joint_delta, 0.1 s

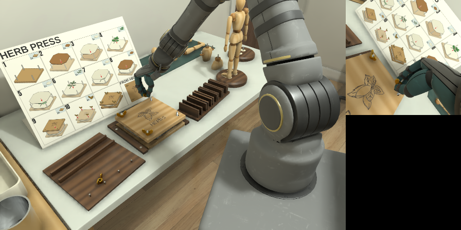R joints 50 33 17 111 58 8 -82, 476 -235 91, 0 0 -100, 98 -22 0, 5, tips 13 30 104, 19 47 105, 3 47 105. Torso joints 578. Base. Camera 112 434 586, 30 -73 -61, -93 -36 -2

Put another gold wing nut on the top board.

R488527444439483576475495t502511496i499492497m501497499 B500500500
